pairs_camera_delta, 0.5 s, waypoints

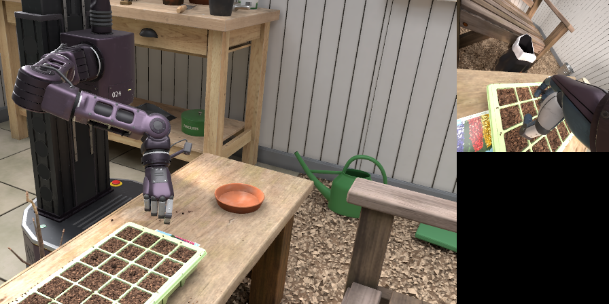R -143 149 1022, -6 92 39, 24 39 -89, 24, tips 13 14 91, 14 65 92, 6 36 63, -8 34 55, -18 33 50. Camera 675, 6 -92 -39

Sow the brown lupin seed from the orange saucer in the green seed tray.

position x=+1 y=-11 z=-4 rotation rx=+0.0 ry=-0.1 rz=+0.1 grip=+1 thumb thumb_x=+0 thumb_y=-1 thumb_z=+0 index index_x=+0 index_y=+1 index_z=+0 middle middle_x=+0 middle_y=+0 middle_z=+0 ring ring_x=+0 ring_y=+0 ring_z=+0 little little_x=+1 little_y=-1 little_z=+1
